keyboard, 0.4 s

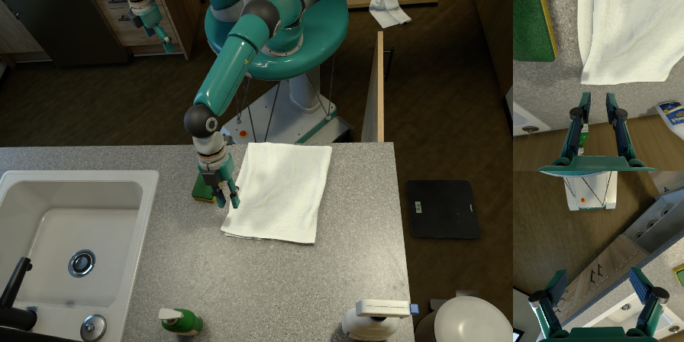R -395 743 876, 0 100 0, 65 0 -76, 96. L -197 845 400, 7 92 -38, 97 -15 -17, 26. Camera 1821, -13 86 49, 99 15 0

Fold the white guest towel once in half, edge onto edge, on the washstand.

L> d34 r19 w55 i7 q2 j2 z3
